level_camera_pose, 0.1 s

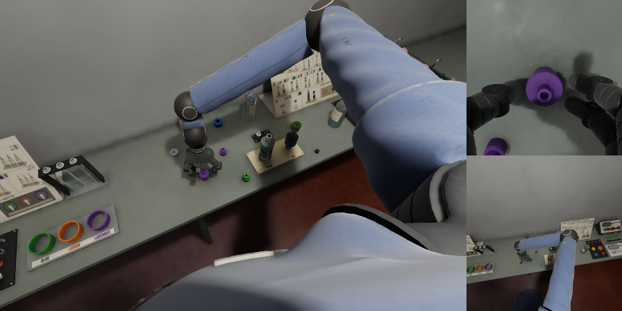R -127 837 462, 0 100 0, -100 0 2, 51, tips 0 -38 176, 15 36 178, -15 36 178. Base. Head -21 57. Camera 889, 0 84 54, 100 0 0
R468709365500600500400500502051t500500500i500500500m500500500 B500500500 E500500

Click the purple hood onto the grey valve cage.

R468713365500600500400500502051i500500501 E501500
